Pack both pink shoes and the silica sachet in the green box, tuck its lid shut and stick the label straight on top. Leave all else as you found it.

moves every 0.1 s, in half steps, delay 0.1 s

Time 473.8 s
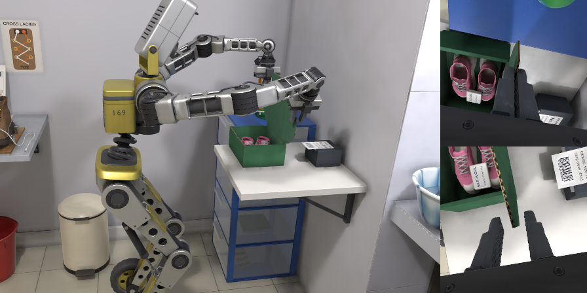C522 R576630640489586549597499523026e522594574 L557628724504600492598498522002e483578738

hold
hold
R500500500
R500500500500500500474
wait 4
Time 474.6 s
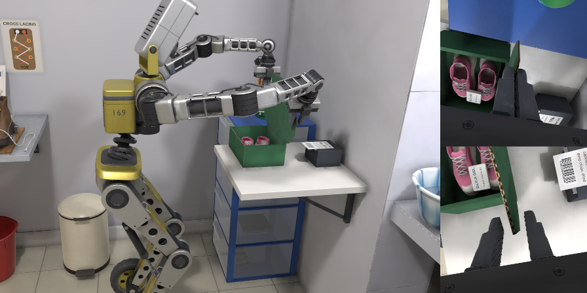C522 R576631641489586549597499523026e522594574 L557628724504600492598498522002e483578738

hold
hold
hold
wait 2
R494500498500510500500 L496500498498490500500
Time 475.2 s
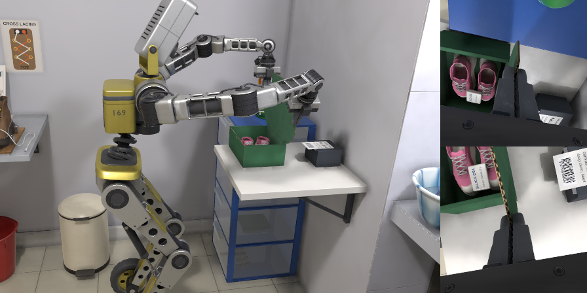C522 R576631641489586549597499523002e522594574 L557628724504600492598498522002e483578738

R488500499500520500500 L490500497496480500500
R484500499500528500500 L486500495496470500500
R480500499500534502500e482482457 L484500493496466500500
R478500499500536502500 L484500491496464500500
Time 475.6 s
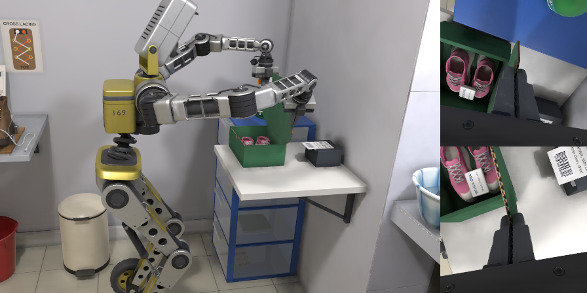C522 R573631640500586551600499503002e519592565 L554628723505600492591499541002e480576741

R476500501500536502500 L484500491498464500500
R476500503500536502500 L485500489498462500500
R476500505500536502500 L485500489498462500500
R476500507500536502500 L487500487498462500500
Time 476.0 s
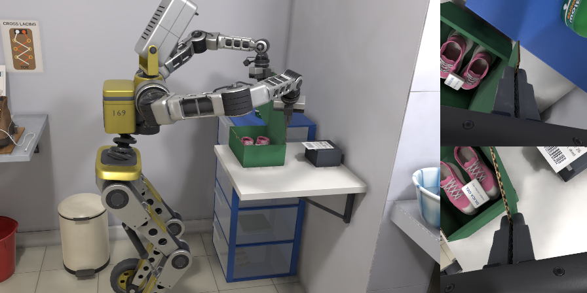C522 R568631641514586549597499475002e515589558 L550628721508599493576499565002e476574743

R478500509500536502500 L487500487498462500500
R479500511500536502500 L487500485498464500500
R479500511500536502500 L489500485498464500500e492496504
R481500513500536502500 L491500484498464500500e496496502
